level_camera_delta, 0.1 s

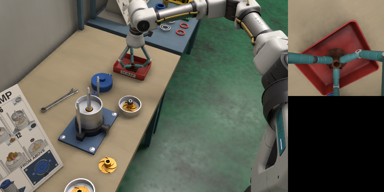R 41 794 946, 0 100 0, 16 0 -99, 17, tips 0 -14 166, 13 8 166, -13 8 167. Base. Camera 1573, 9 71 70, 99 -12 0

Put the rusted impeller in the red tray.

R500500500500500500485t500502498i496499498m504498498
